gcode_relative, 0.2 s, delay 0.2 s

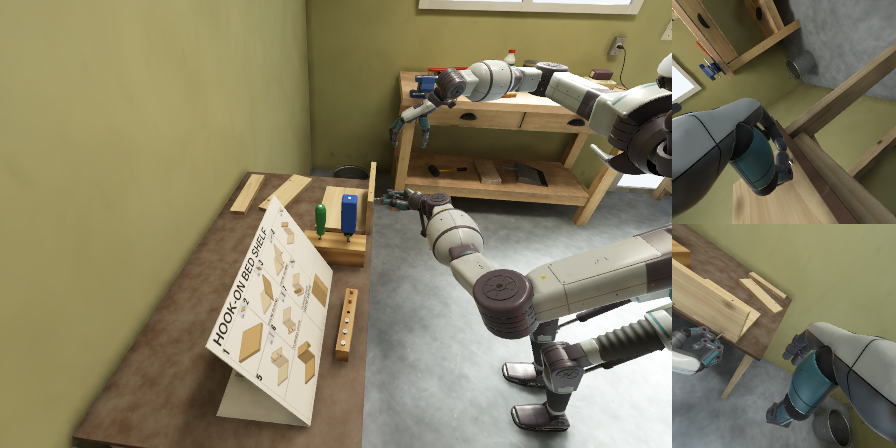R 682 -470 165, 1 0 -100, 100 0 0, 90, tips 21 3 153, 30 113 155, 6 113 154. L 777 -284 12, 98 -17 -11, 19 95 24, 0, tips 25 -46 133, 28 -68 136, 9 -56 78. Base. Camera 812 788 727, 10 -78 -62, -99 -13 1

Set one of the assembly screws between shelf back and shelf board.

T1 G91 G1 X0.0 Y0.0 Z0.0 A0.0 B0.0 C0.0 S90.5
T2 G91 G1 X0.6 Y0.1 Z0.2
